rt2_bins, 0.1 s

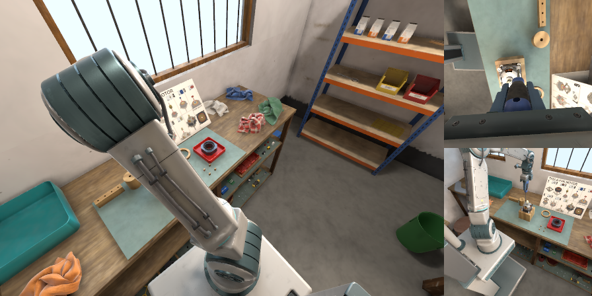R 539 31 301, -1 1 -100, 99 12 -1, 31. Base. Camera -14 100 781, 53 -43 -73, -63 -77 0

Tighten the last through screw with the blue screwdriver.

0 128 128 127 128 128 169 206 128 128 128
